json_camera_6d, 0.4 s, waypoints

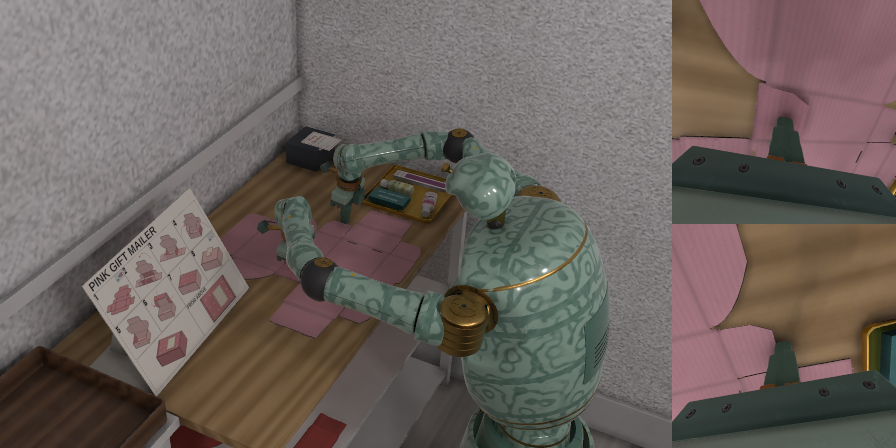R 25 -15 2580, -7 76 64, 48 -54 69, 0. L -99 109 2387, 2 65 76, 49 -67 55, 0. Base. Camera 2276, 1 -82 -57
{"right": {"position": [0.025, -0.015, 2.580], "rotation": [-0.873, -0.358, 0.332, 0.484, -0.538, 0.690], "gripper": 0.000}, "left": {"position": [-0.099, 0.109, 2.387], "rotation": [-0.870, -0.364, 0.333, 0.493, -0.671, 0.553], "gripper": 0.000}, "base": [0.000, 0.000, 0.000]}

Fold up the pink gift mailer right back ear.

{"right": {"position": [0.020, -0.016, 2.569], "rotation": [-0.873, -0.359, 0.331, 0.439, -0.281, 0.853], "gripper": 0.000}, "left": {"position": [-0.098, 0.115, 2.393], "rotation": [-0.870, -0.367, 0.331, 0.494, -0.655, 0.572], "gripper": 0.000}, "base": [0.000, 0.000, -0.001]}
